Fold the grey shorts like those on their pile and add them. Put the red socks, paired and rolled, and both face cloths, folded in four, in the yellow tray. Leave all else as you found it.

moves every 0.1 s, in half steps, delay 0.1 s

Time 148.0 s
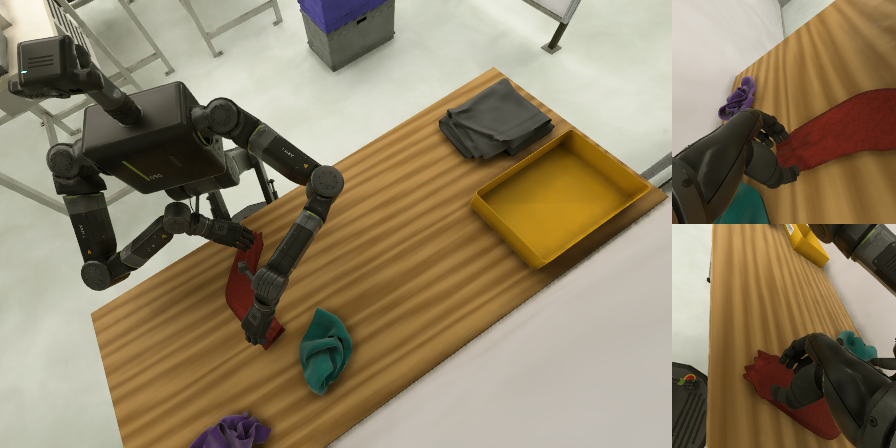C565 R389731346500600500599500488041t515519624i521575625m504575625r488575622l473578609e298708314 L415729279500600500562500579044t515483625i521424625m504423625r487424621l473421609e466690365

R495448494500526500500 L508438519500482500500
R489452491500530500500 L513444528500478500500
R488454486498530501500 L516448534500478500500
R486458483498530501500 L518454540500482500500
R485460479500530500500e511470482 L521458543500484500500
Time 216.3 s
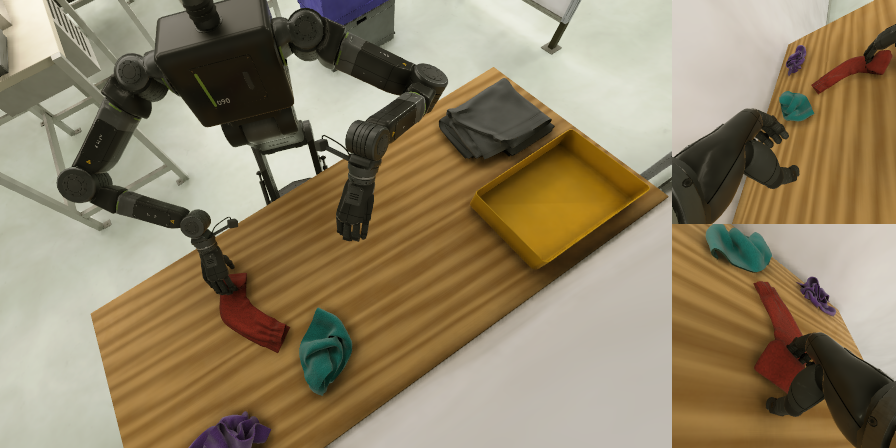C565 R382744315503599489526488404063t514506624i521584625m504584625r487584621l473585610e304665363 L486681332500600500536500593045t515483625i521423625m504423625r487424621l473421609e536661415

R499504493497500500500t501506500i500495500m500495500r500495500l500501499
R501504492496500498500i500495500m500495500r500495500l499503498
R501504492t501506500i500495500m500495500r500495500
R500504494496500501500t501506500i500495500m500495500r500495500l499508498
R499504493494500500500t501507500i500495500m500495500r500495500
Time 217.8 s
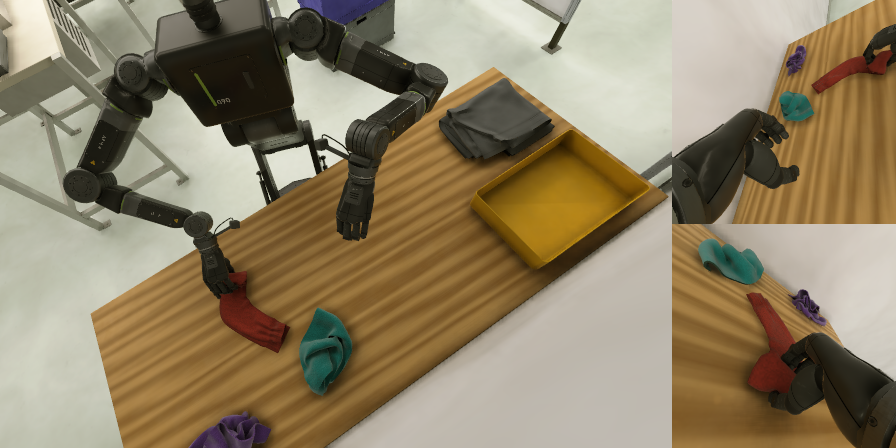C565 R383743310507597475525474407031t515515624i521561626m504561626r488561622l472590609e305669365 L486681332500600500536500593045t515483625i521423625m504423625r487424621l473421609e536661415

R498512491490500498500i500494500m500494500r500495500
R498514491t500506501i500494500m500494500r500495500
R499514490496500501500t500505501i500494500m500494500r500495500
R498514491t500505501i500494500m500494500r500495500
R498514491t500506500i500494499m500494499r500495500
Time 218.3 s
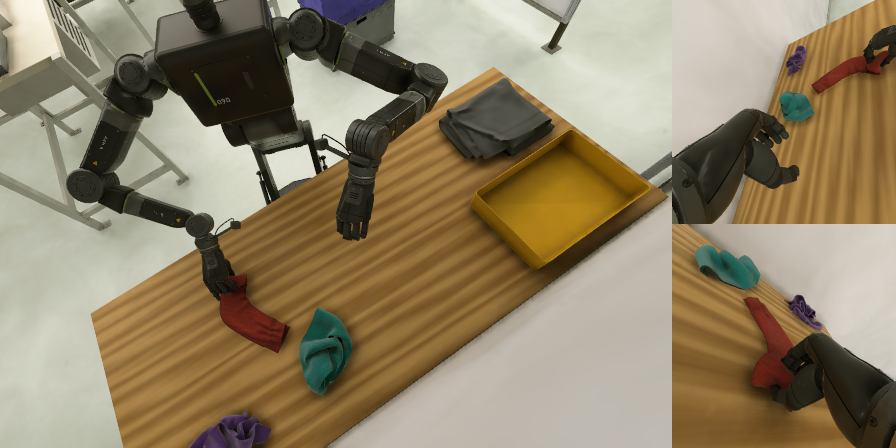C565 R384743309509595471525469408014t515524625i521553626m504552626r488554622l472590609e305670366 L486681332500600500536500593045t515483625i521423625m504423625r487424621l473421609e536661415

Rt500506500i500493498m500494499r500495500
Rt500506500r500495500
Rt500506500i500497499
Rt500505499i500499499m500498499
Rt500509498i499495498m500496498
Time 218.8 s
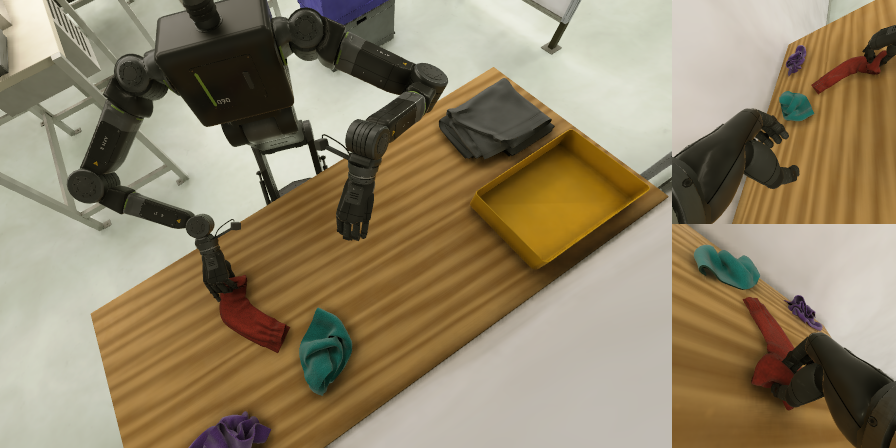C565 R384743308509595470525469408007t515527625i522550625m504549626r488547622l472590609e305670366 L486681332500600500536500593045t515483625i521423625m504423625r487424621l473421609e536661415

Rt501513496i499493497m500495497
R497512497t501514496i499492497
Rt501513497
Rm501495498
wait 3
R498504494512498505500
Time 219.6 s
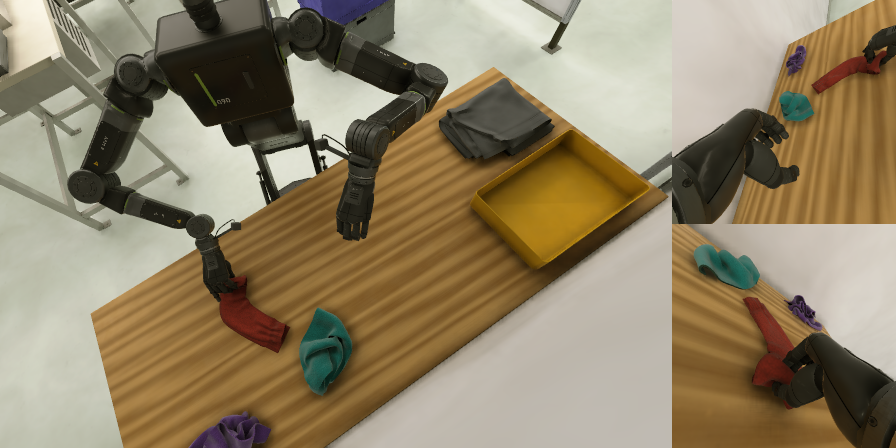C565 R384743308509595470525469408006t515529624i522549625m504549626r488547622l472590609e305670366 L486681332500600500536500593045t515483625i521423625m504423625r487424621l473421609e536661415

R498498491523496509500e508466472
R499492490528494511500
R501488492528494511500
R502486493529494509500
R502484493529494509500
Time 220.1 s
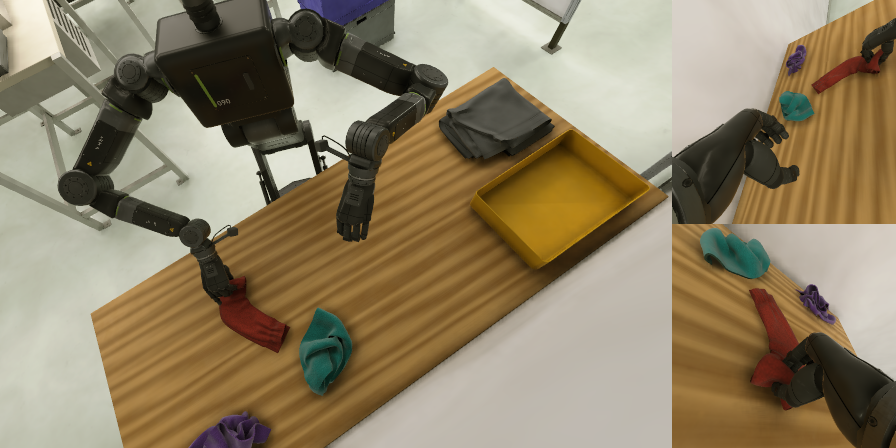C565 R384742307502600492531492405006t515528625i522549625m504548626r488547622l472590609e308661358 L486681331500600500536500593045t515483625i521423625m504423625r487424621l473421609e536661415

R503486495528494508500
R503488492528494508500
R503492492528492511500
R503490492526490512500e538470470
R503492492526490512500
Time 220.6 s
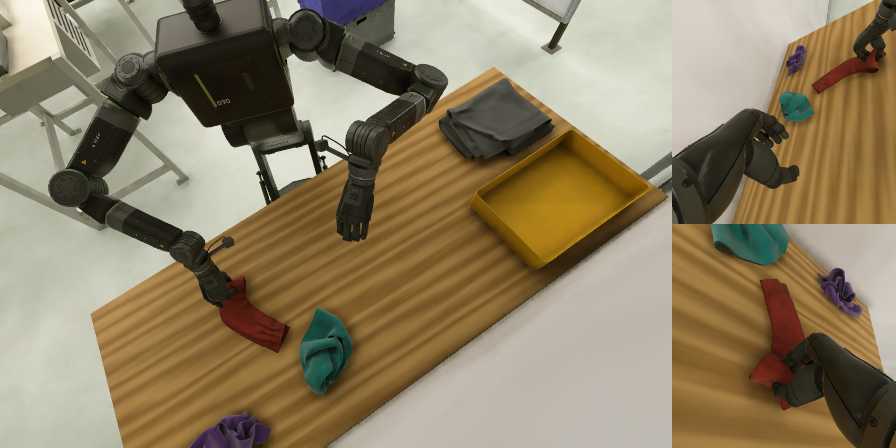C565 R384740305493598518536519409005t515528625i522548625m504548626r488547622l472590609e316653351 L486681331500600500536500593045t515483625i521423625m504423625r487424621l473421609e536661415

R504492489526492512500
R505494490526490512500
R507494489526490512500
R507498489526490512500
R507500489523490512500
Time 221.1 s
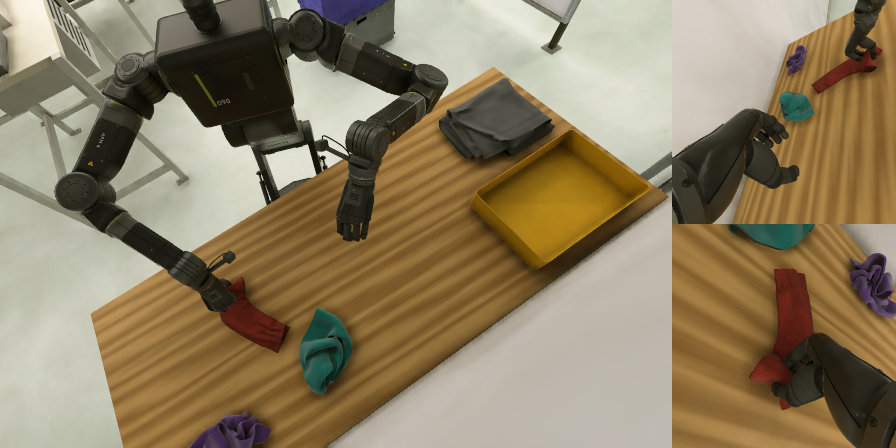C565 R385738303479589540540545420005t515528625i521548625m504548626r488547622l472590609e329651345 L486681331500600500536500593045t515483625i521423625m504423625r487424621l473421609e536661415

R506500492522488513500
R506502492523488515500
R508504491523488515500
R508506491521488516500
R506506492517490514500
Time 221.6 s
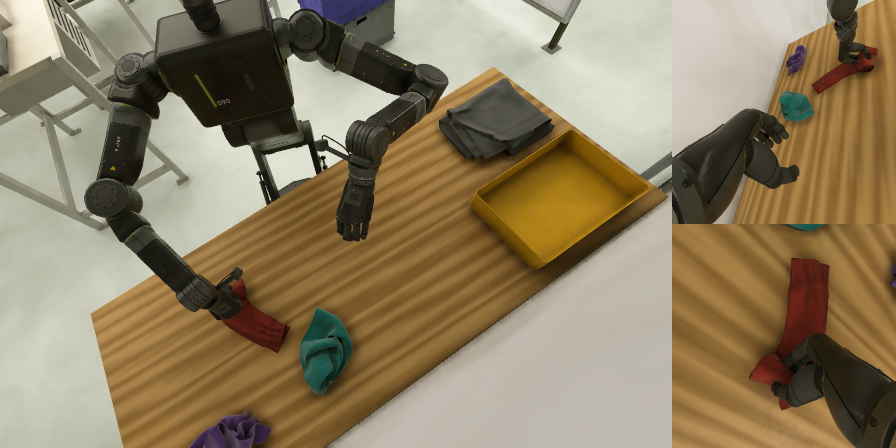C565 R387739300462573556541568439005t516528625i521548625m504547626r488547622l472590609e349656342 L486681331500600500536500593045t515483625i521423625m504423625r487424621l473421609e536661415

R505506490516490513500
R503504495513492510500
R501502502510496505500
hold
hold
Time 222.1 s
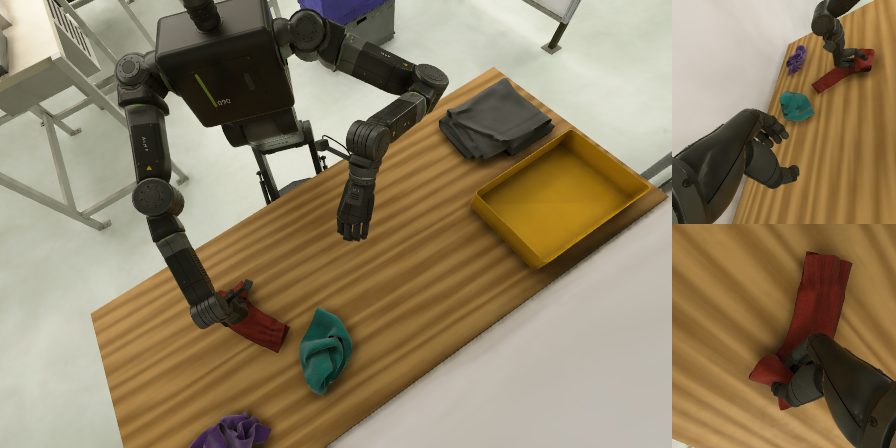C565 R388740299454564561539577449005t516528625i521548625m504547626r488547622l471588610e369661345 L486681332500600500536500593045t515483625i521423625m504423625r487424621l473421609e536661415

R495502504499500498500
R496502501495500497500t500514496
R497500500491500492500
R499498498488500489500
R500498497488500489500
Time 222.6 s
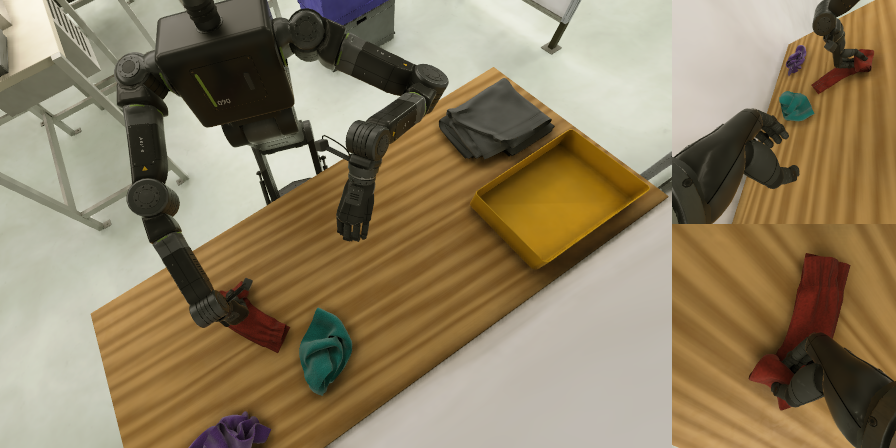C565 R388740298456569557541572445005t516528625i521548625m504547626r488547622l472588610e358659343 L486681332500600500536500593045t515483625i521423625m504423625r487424621l473421609e536661415

R500500497487500490500
R502502496487500490500e466488497
hold
R498498501499500496500
hold
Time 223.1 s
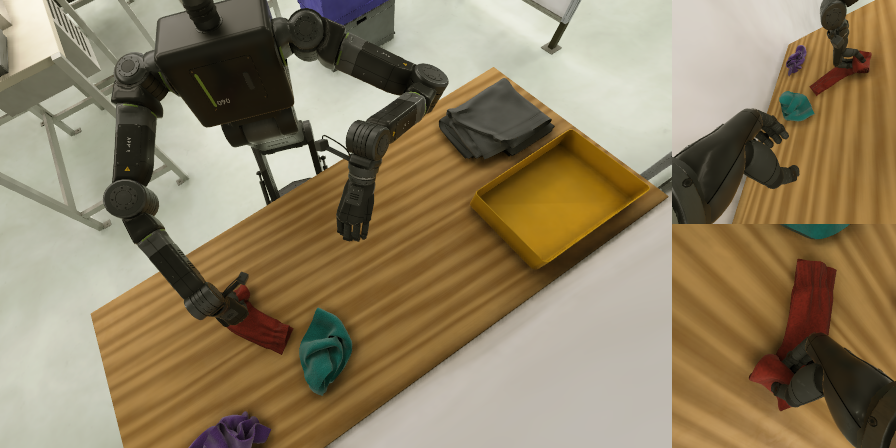C565 R389741297461577550547564439005t516528625i521548625m504547626r488547622l472589609e351657342 L486681332500600500536500593045t515483625i521423625m504423625r487424621l473421609e536660415

hold
R500498500493500495500i499494498
R502498499488502492500t500508498i499502501m500504500r499507501l500498500
R499498498485500489500t500497499i500517502m499516501r498520501l501492501
R499498498485500489500t499490500i500524501m500525500r499523500l500491501
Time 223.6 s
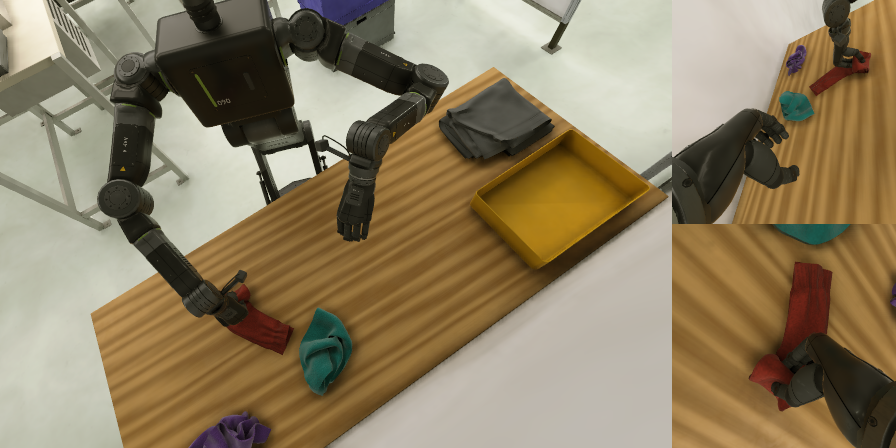C565 R390741296466583545550556434009t516529624i521553626m504553626r487554623l472586610e345655342 L486681331500600500536500593045t515483625i521423625m504423625r487424621l473421609e536660415

R499498498485500489500t499487500i500522499r499521500l500496500
R502498499487500488500i500514499m500512499r501509499
R502498499487500488500t500496500i500508499m500508499r501505499
R502498499485500489500i500506499r501504499l501498499
R500498500485500489500m500505500
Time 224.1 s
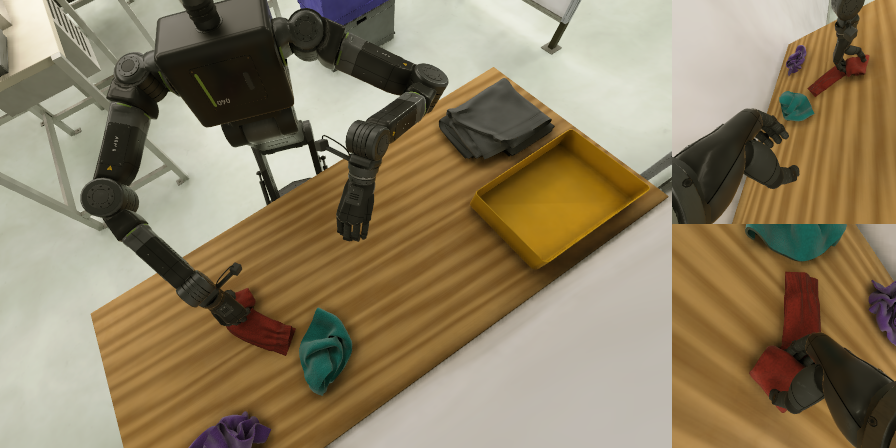C565 R391741295474590534555543428043t515517624i521575625m504575625r487574622l472582610e336654344 L486681332500600500536500593045t515483625i521423625m504423625r487424621l473421609e536660415

R500496500485500489500l500498500e473494505
R500496500485500489500i500500501m500501500l500499500
R500496497484500487500i500499501m500499500
R500496497486500486500
R502496499487500488500i500498500
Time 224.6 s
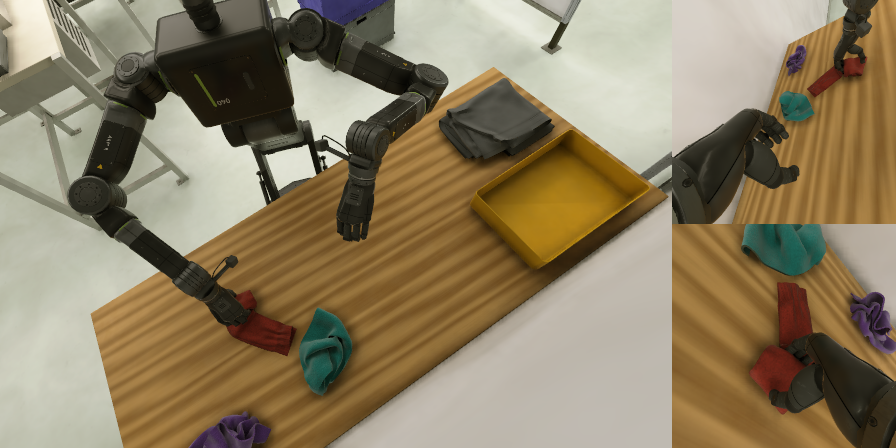C565 R392741293484597521558526423046t515517624i521578625m504577625r487577621l473579609e328654346 L486681331500600500536500593045t515483625i521423625m504423625r487424621l473421609e536660415

R502496499485500489500i500499500
R502496499485500489500
R500496500e490498503
R500496503e499494498
hold
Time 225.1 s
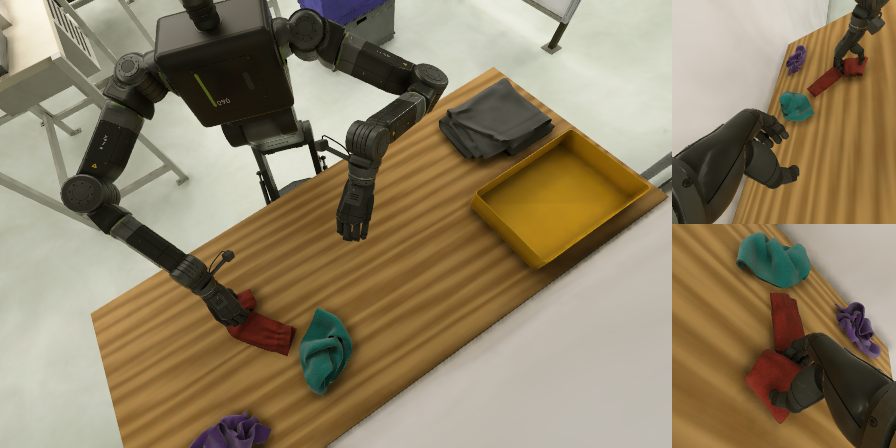C565 R392740292492599511560513421045t515517624i521576625m504577625r487577621l473579609e324654347 L486681332500600500536500593045t515483625i521423625m504423625r487424621l473421609e536661415

hold
hold
R497500500504500505500t500505500i500495500m500496500r500495500l500495500
R498502501511500509500
R500502503515500511500t500505500i500495500m500496500l500495500
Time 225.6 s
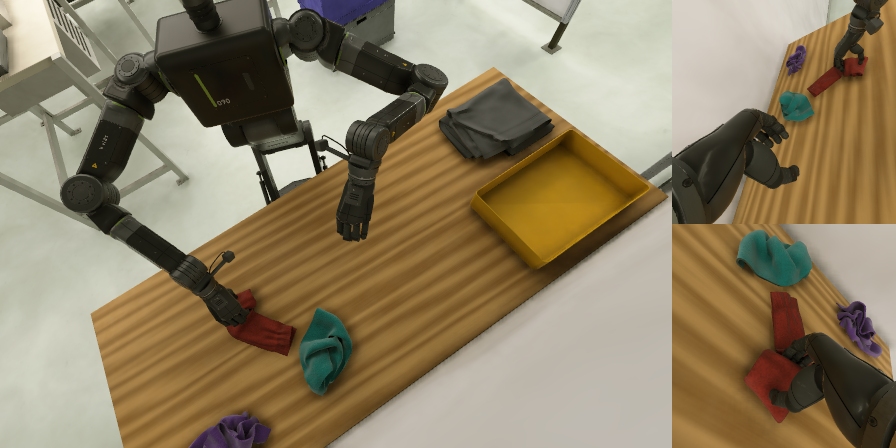C565 R392741293488598516559520422037t515521624i521572625m504573625r487573621l472574609e326653346 L486681332500600500536500593045t515483625i521423625m504423625r487424621l473421609e536661415

R500500503515500511500t500504500i500494500m500496500r500495500l500495500
R500500500515500511500t500504500m500496500l500495500
R498500501515500511500t500504500i500494500m500496500r500496500l500495500
R498500501515500511500t500504500i500494500m500496500r500496500l500495500
R498498501515500511500t500504500i500494500m500496500r500496500l500495500
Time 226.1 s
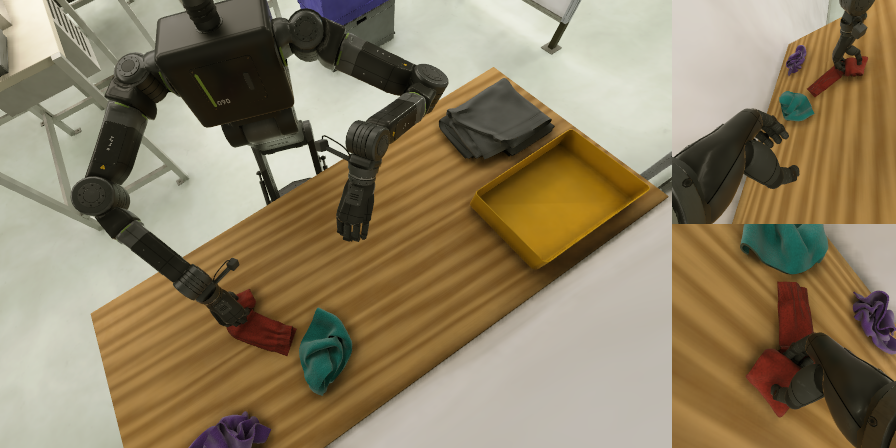C565 R392741293478593530556537426024t515526624i521563626m504567625r487567621l472567609e334654344 L486681331500600500536500593045t515483625i521423625m504423625r487424621l473421609e536661415

R498498501515500511500t500504500i500494500m500496500r500496500l500495500
R498500501515500511500t500505500i500494500m500496500r500496500l500495500
R498500501513500512500t500505500i500494500m500496500r500496500l500495500
R498498501513500512500t500505500i500494500m500496501r500496500l500495500
R498498501515500511500t500505500i500493500m500496501r500495500l500495500
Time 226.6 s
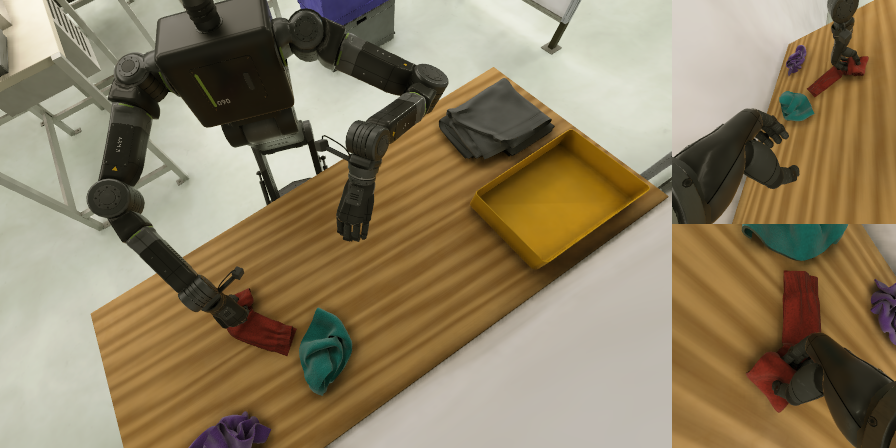C565 R391741293468585542551553432011t515532625i521555626m504561626r487560621l472559609e345655342 L486681331500600500536500593045t515483625i521423625m504423625r487424621l473421609e536661415

R497498503515500511500t500505500i500493499m500495500r500495500l500495500
R498498501515500511500t500506499i500492498m500494499r500495500l501495500
R498496501513500510500t500508499m500494499r500495500l501495500
Rt500504499i499496499m500494500r500495500l500495500
Ri499497499m500494500r500495500l500495500
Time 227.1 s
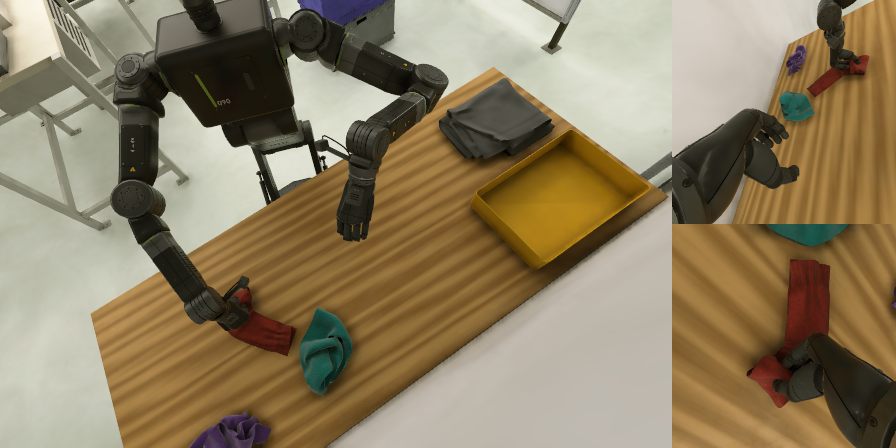C565 R391741294462577551547563438006t515533626i522552626m504555626r487553622l472552609e356658343 L486681331500600500536500593045t515483625i521423625m504423625r487424621l473421609e536661415

R497498503m500494499r500495500
Rm500493499r500495500
Rt500510498i500495499m500498499
Rt501515496i499493497m501497498
Rt501519494i499490496m501496497
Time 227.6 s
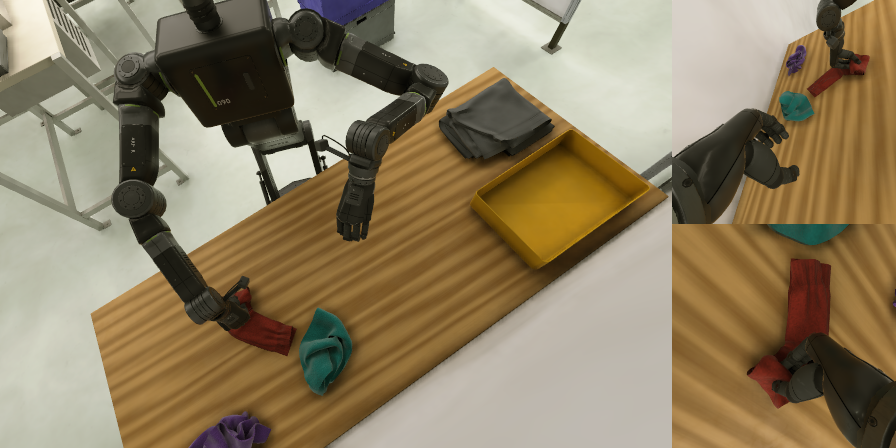C565 R391741294462577551547563438005t515532626i521552626m504552626r487547622l472549609e356658343 L486681331500600500536500593045t515483625i521423625m504423625r487424621l473421609e536661415

R496496501500508500500
R490494498500516500500
R486492496500520500500t501517495
R485492497500522500500
R486494499500522500500
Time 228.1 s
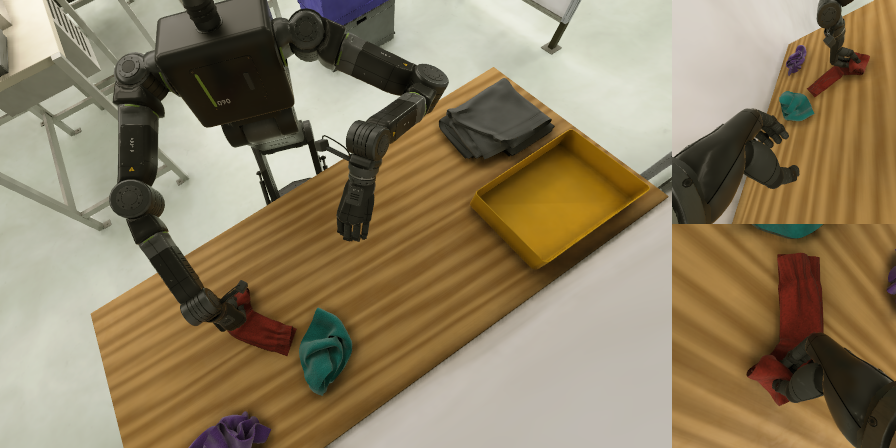C565 R389740293470577556536564432004t515533625i522552626m504552626r487547622l472549609e354657342 L486681331500600500536500593045t515483625i521423625m504423625r487424621l473421609e536661415

R485496497500522500500e495494497
R487498498500522500500
R486498496500522500500
R486502499500522500500
R486502499500522500500
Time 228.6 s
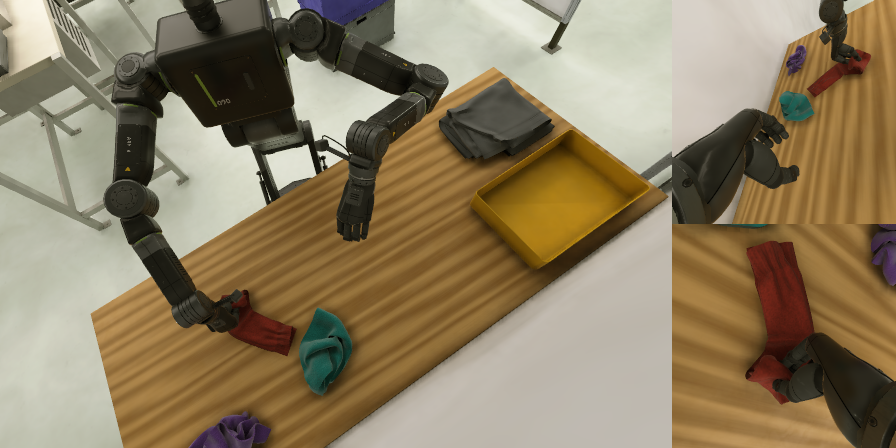C565 R386740292481577561523564426004t515533625i522551626m504552626r487547622l472549609e352656342 L486681331500600500536500593045t515483625i521423625m504423625r487424621l473421609e536661415

R489502499500516500500
hold
R500498503
hold
hold
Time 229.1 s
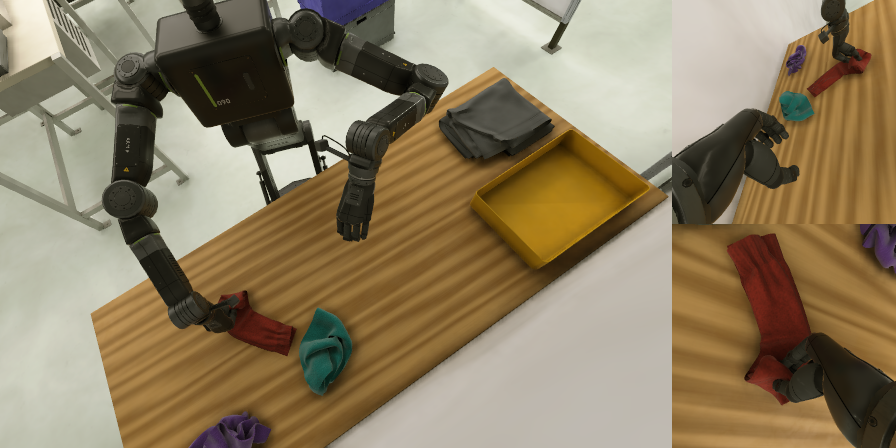C565 R386740292486577562517564425004t515533625i522551626m504552626r487547622l472549609e351657342 L486681331500600500536500593045t515483625i521423625m504423625r487424621l473421609e536661415

R497498500494500500500t501513496i499495498m500499498r500504501l499504501
R499498498487500498500t501500499i499509501m500511500r499517502l497515502
R499498498482500494500t500488499i499520500m500519499r500524501l499526501
R497498500482500494500t500483499i499522499r500523499
R497498500480500496500t500485500i500517499m500513500r501514499l502511499
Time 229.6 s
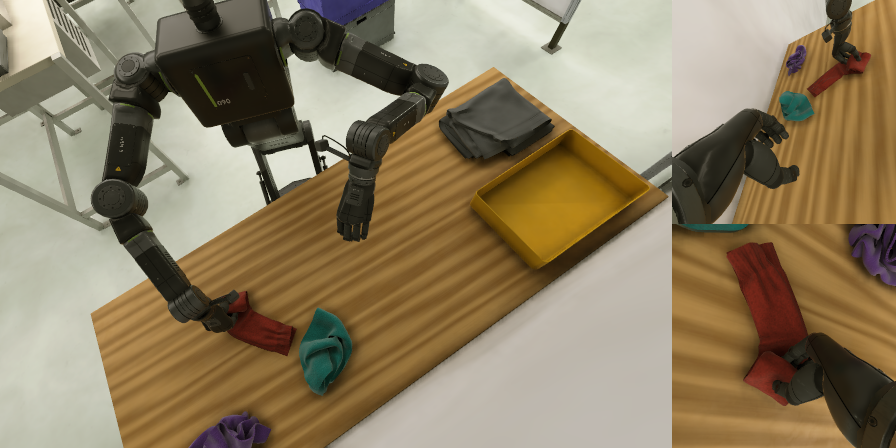C565 R386741291488584553519554418030t515524624i521568626m504569625r487570623l471572611e343654342 L486681331500600500536500593045t515483625i521423625m504423625r487424621l473421609e536661415

R500498500480500496500t500493500m500508500r501507499l502506498
R499498498483500496500i500505500l501505499e474484501
R499498498483500496500m500503500
R500498500483500496500m500502500
R499496498482500494500i500502500
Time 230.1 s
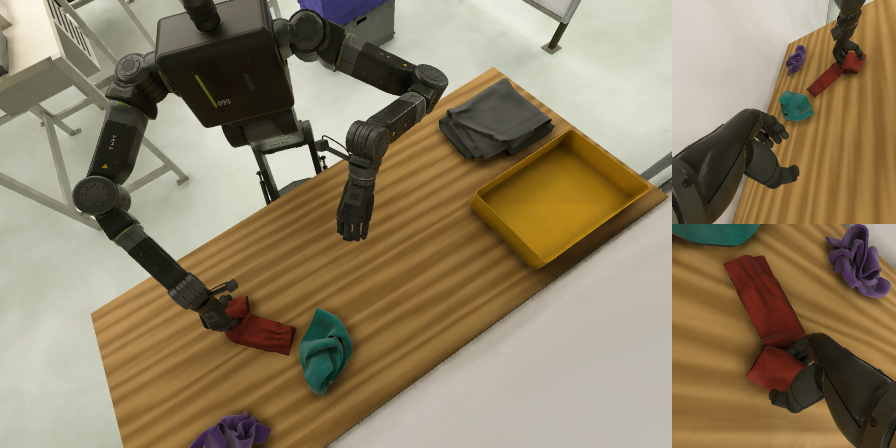C565 R386741290491592538521539410045t515517624i521577625m504577625r488576622l472579610e335651343 L486681332500600500536500593045t515483625i521423625m504423625r487424621l473421609e536661415

R499496498482500494500m501500500
R499496498480500496500i501500500m500499500
R500496500482500497500i500499500
R500496500483500496500
R502496499482500494500
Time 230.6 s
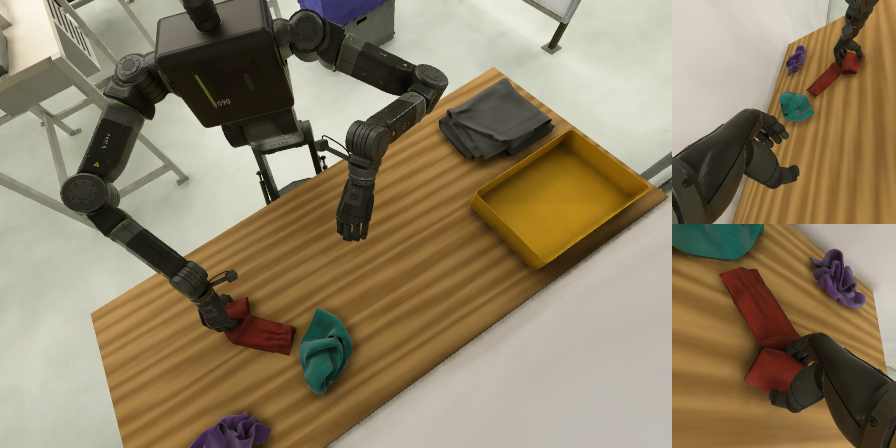C565 R386740288495598522522522405045t515517624i521577625m504576625r488576622l472579610e329649344 L486681331500600500536500593045t515483625i521423625m504423625r487424621l473421609e536661415

R499496498482500494500e485496505
R498496501489500496500
hold
hold
hold
R499478496497500500500
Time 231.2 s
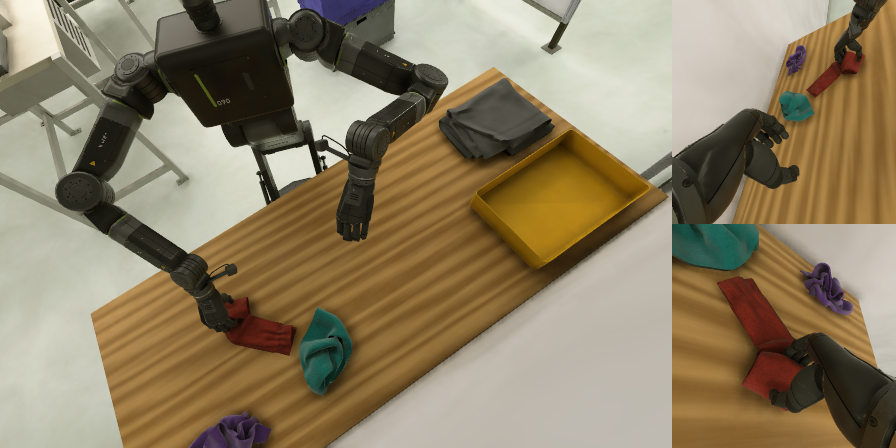C565 R387740288497599513523513404045t515517624i521577625m504576625r488576622l472579610e327649345 L486681331500600500536500593045t515483625i521423625m504423625r487424621l473421609e536661415

R501460492493500498500
R500456494487500498500
R500464500485498497500
R498472504479498494500
R496482511475498492500
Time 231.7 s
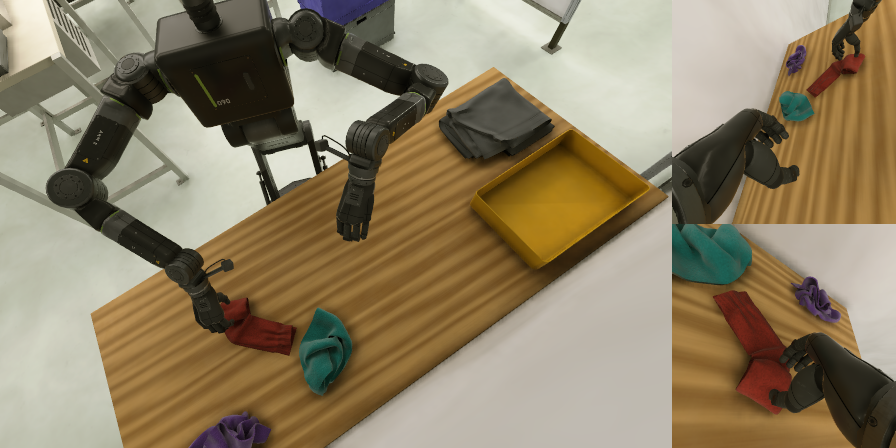C565 R387731286500600500524500403045t515517624i521577625m504576625r488577622l472579610e321646347 L486681332500600500536500593045t515483625i521423625m504423625r487424621l473421609e536661415

R496488517472498492500
R497488518469498492500e466522521
R498490523471498491500
R498492528472496492500
R496494532471496493500
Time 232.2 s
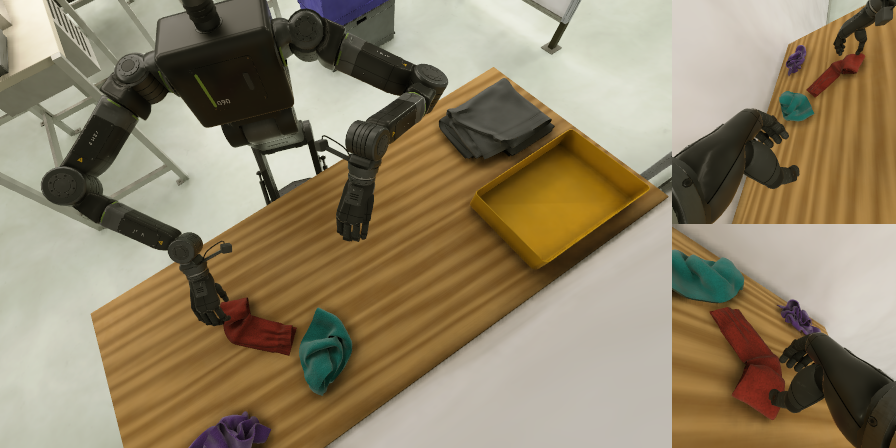C565 R387728289507597477525476406045t515517624i521577625m504576625r488577622l472579610e311652353 L486681332500600500536500593045t515483625i521423625m504423625r487424621l473421609e536661415

R496496538469498492500
R495500544471498491500
R495500544474498494500
R496500527483498496500
R499500508
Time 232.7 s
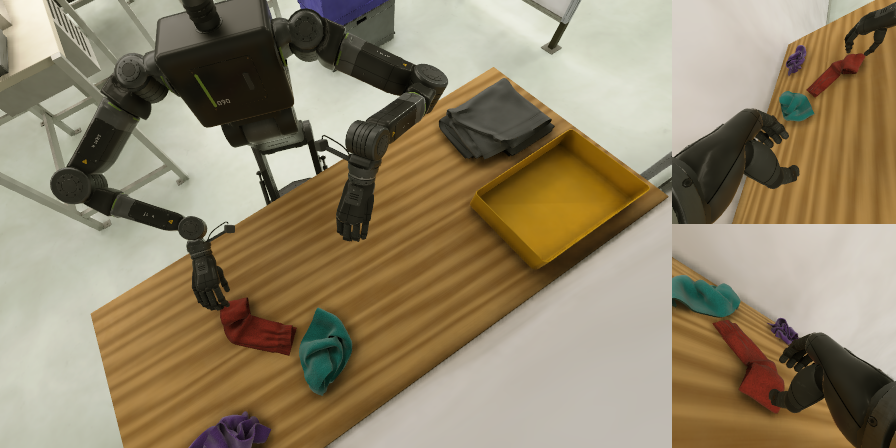C565 R386727299513587453524451416045t515517624i521577625m504576625r488577622l472579610e305662361 L486681332500600500536500593045t515483625i521423625m504423625r487424621l473421609e536661415

R498500501
hold
hold
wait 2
R498498504 B500499501
R497498505500502500500e500494497 B501499503
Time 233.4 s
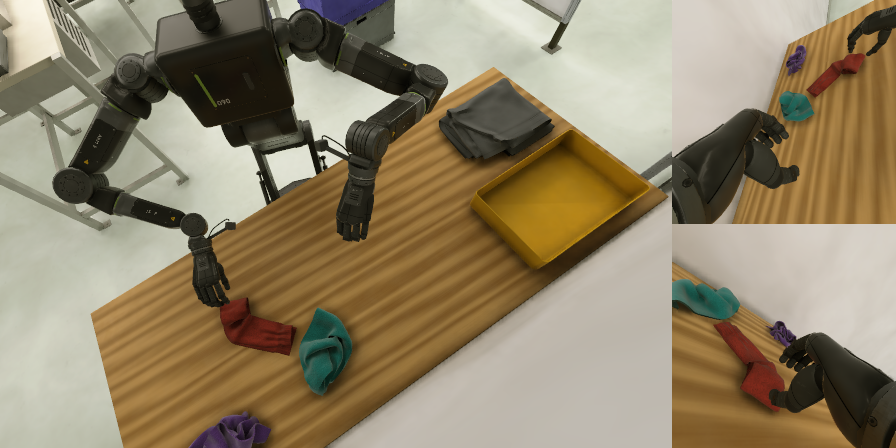C565 R386727299514587452524450417045t515517624i521577625m504576625r488577622l472579610e305662361 L486681331500600500536500593045t515483625i521423625m504423625r487424621l473421609e535661415

R494498505 B501498505
R494498505500502500500 B501497506
R491498508500504500500 B501496507
R489498512499504498500 B502495509
R488498513499504498500 B502494511
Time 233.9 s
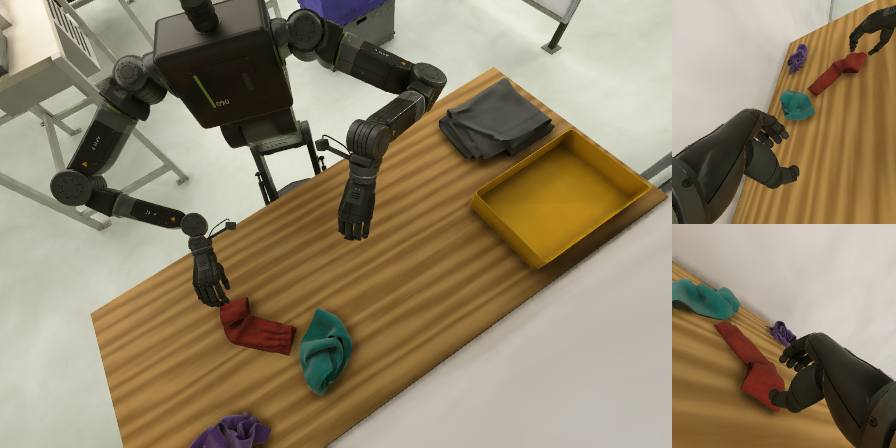C565 R386727299514587452524450417045t515517624i521577625m504576625r488577622l472579610e304661358 L487681333500600500533500594045t515483625i521423625m504423625r487424621l473421609e534661417

R488498513500504500500 B503494512
R488498513500506500500 B503493513
R486500514500506500500 B503493514
R483500514500506500500 B503492515
R483498517500508500500 B503491516
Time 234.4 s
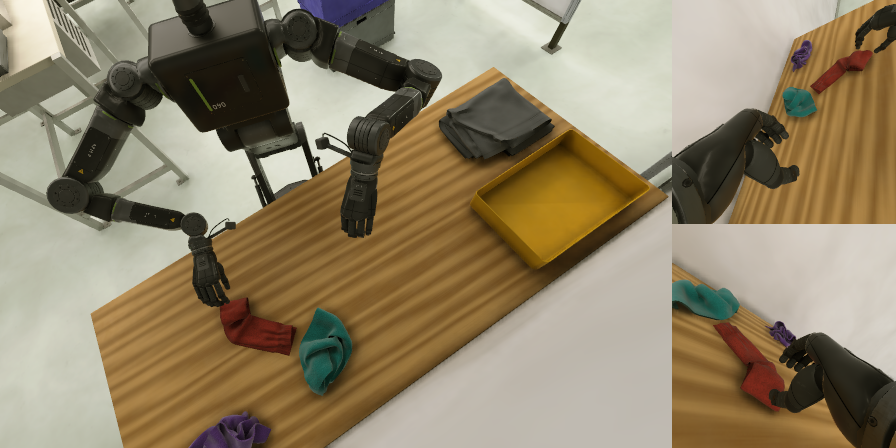C565 R386727299514587452524450417045t515517624i521577625m504576625r488577622l472579610e303662352 L488681334500600500529500596045t515483625i521423625m504423625r487424621l473421609e532661421

R482498518500508500500 B504491518
R480498520500508500500 B504491519
R482498518500508500500 B504490519
R481498521500508500500 B504489520
R478498521500508500500e494498505 B505489521
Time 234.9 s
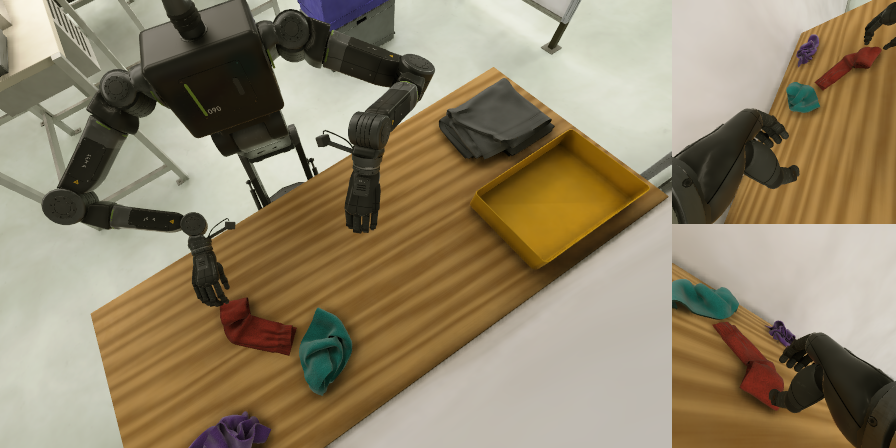C565 R385727299514587452524450417045t515517624i521577625m504576625r488577622l472579610e301663344 L491681337500600500522500598045t515483625i521423625m504423625r487424621l473421609e527661427

R477500522500510500500e495500504 B505489522
R478500521500510500500 B505489522
R478500524500510500500 B505488523
R477498522498510501500 B505488524
R475498524500510500500 B505488524
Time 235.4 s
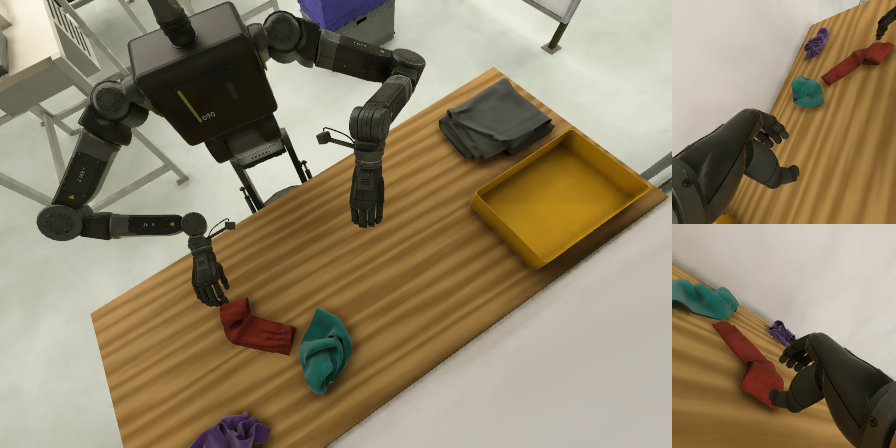C565 R385727299514587452523450417045t515517624i521577625m504576625r488577622l472579610e302664333 L493681340500600500514500599045t515483625i521423625m504423625r487424621l473421609e522661433

R477498525500510500500 B505487524
R478498524500510500500 B505487524
R475498524500510500500 B505487525
R475500524500510500500e497502503 B505488524
R478500524501510502500 B505488524
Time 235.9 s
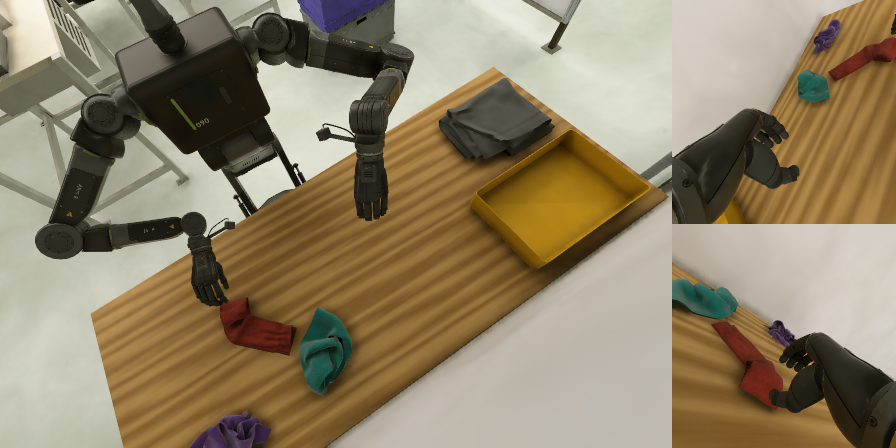C565 R385727299514586452523450417045t515517624i521577625m504576625r488577622l472579610e304666321 L495681345500600500504500600045t515483625i521423625m504423625r487424621l473421609e515661440

R478498524501510502500 B505487524
R478498524500510500500 B505487524
R477500522500510500500 B505488523
R477500522500508500500 B505489523
R480498522500508500500 B505489522
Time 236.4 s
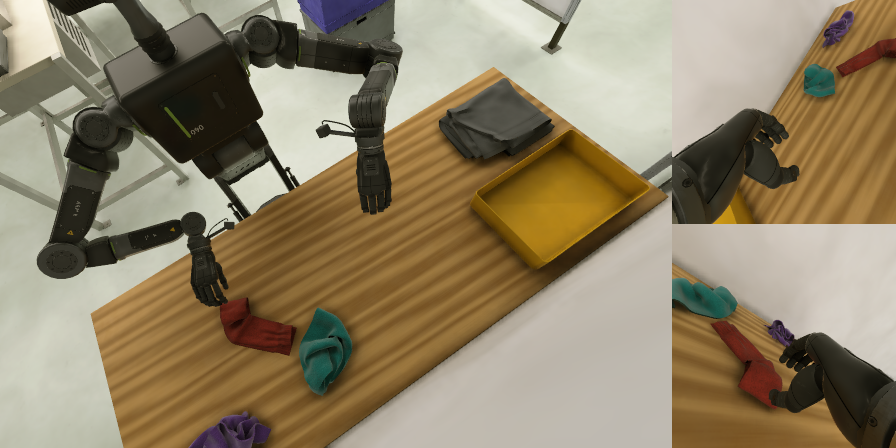C565 R384727299514587452523450416045t515517624i521577625m504576625r488577622l472579610e307668309 L497681349500600500495500600045t515483625i521423625m504423625r487424621l473421609e508661445

R480498520498510501500 B505489521
R481498521500510500500 B504489521
R480500520500508500500 B504489520
R480500520500508500500 B504490519
R482500518500508500500e506508500 B504491518
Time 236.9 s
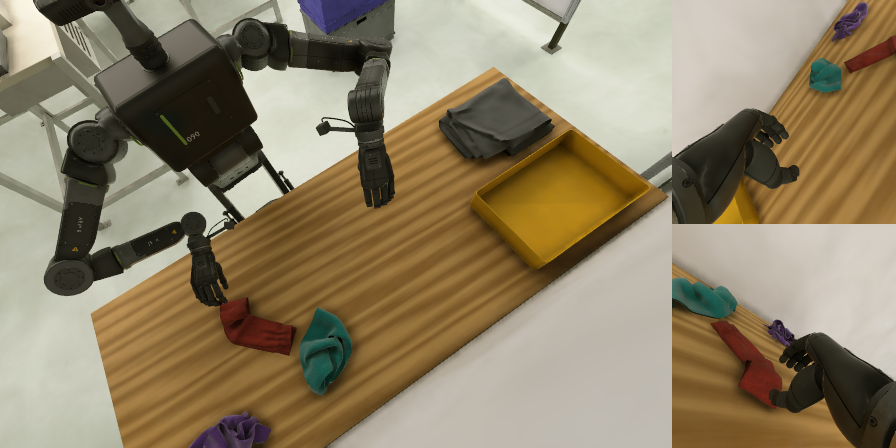C565 R384727299513586452523450417045t515517624i521577625m504576625r488577622l472579610e312671300 L498681353500600500487500599045t515483625i521423625m504423625r487424621l473421609e502661450

R485498516500506500500 B504492517
R486498514500506500500 B503492516
R486500514500506500500 B503492514
R488498513500506500500 B503493513
R488498510500506500500 B502494512
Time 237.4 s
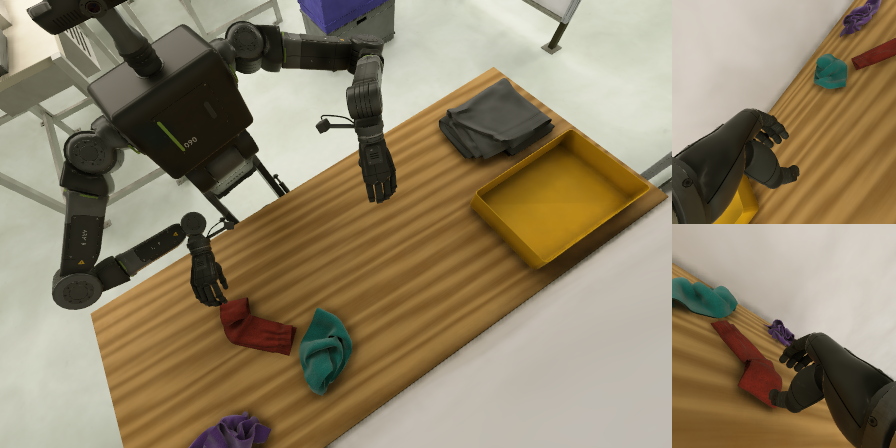C565 R384727299514587452523450417045t515517624i521577625m504576625r488577622l472579610e317674293 L499681356500600500481500598045t515483625i521423625m504423625r487424621l473421609e497661452

R491498511 B502494511
R491498511498504501500 B502495509
R492500509 B502496508
R494500505500502500500 B501497507
R495498504500502500500 B501497505
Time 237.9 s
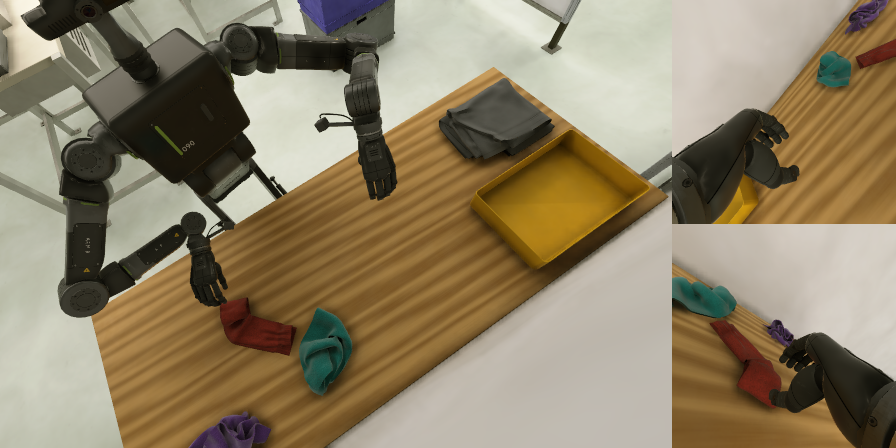C565 R384727299514586452523450417045t515517624i521577625m504576625r488577622l472579610e320676290 L499681357500600500477500597045t515483625i521423625m504423625r487424621l473421609e494661454

R495498504500502500500 B501498503
B501499502
hold
hold
hold
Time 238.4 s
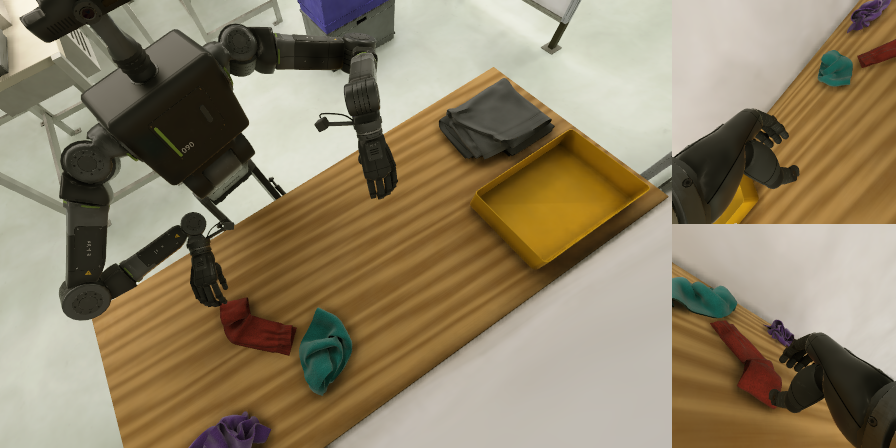C565 R384727299514586452523450417045t515517624i521577625m504576625r488577622l472579610e320676289 L500681358500600500477500597045t515483625i521423625m504423625r487424621l473421609e494661454

R504516499496504498500t500501500r500497500l500497500e500524516
R510536497490510498500t500505500i500497500m500499500e500548531
R509544495489512499500t500502500i500498500m500498500l500499500e503554537
R508544494490510498500t500503500m500499500l500499500e503546537
R505544493493506498500t501507499i500496500m500497500e496534532
